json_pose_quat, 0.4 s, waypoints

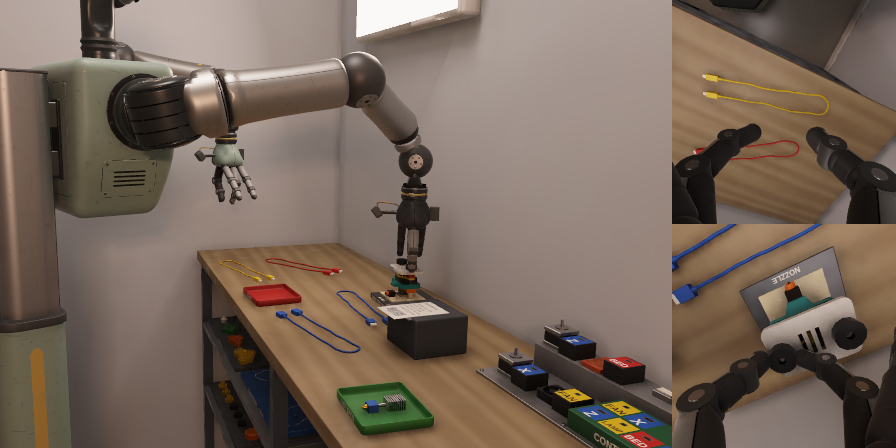R 661 -249 105, 0 1 -100, 69 72 0, 19, tips 0 -21 144, 23 94 137, 0 16 146, -23 94 137. L 503 305 209, 0 -1 -100, 0 100 -1, 39, tips 0 29 145, 23 -102 129, 0 -28 146, -23 -103 129. Base. Camera -393 -1235 431, 63 76 -16, 77 -64 2
{"right": {"position": [0.661, -0.249, 0.105], "rotation": [0.002, -0.372, -0.928, -0.003], "gripper": 0.019, "thumb": [0.000, -0.021, 0.144], "index": [0.023, 0.094, 0.137], "middle": [0.000, 0.016, 0.146], "ring": [-0.023, 0.094, 0.137]}, "left": {"position": [0.503, 0.305, 0.209], "rotation": [0.000, 0.002, -1.000, 0.005], "gripper": 0.039, "thumb": [0.000, 0.029, 0.145], "index": [0.023, -0.102, 0.129], "middle": [0.000, -0.028, 0.146], "ring": [-0.023, -0.103, 0.129]}, "base": [0.000, 0.000, 0.000]}

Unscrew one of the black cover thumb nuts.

{"right": {"rotation": [0.000, 0.067, -0.998, -0.001], "gripper": 0.005, "thumb": [0.000, -0.010, 0.140], "index": [0.023, 0.085, 0.142], "middle": [0.000, 0.002, 0.140], "ring": [-0.023, 0.085, 0.142]}, "left": {"position": [0.503, 0.305, 0.210], "gripper": 0.040, "thumb": [0.000, 0.030, 0.145]}}
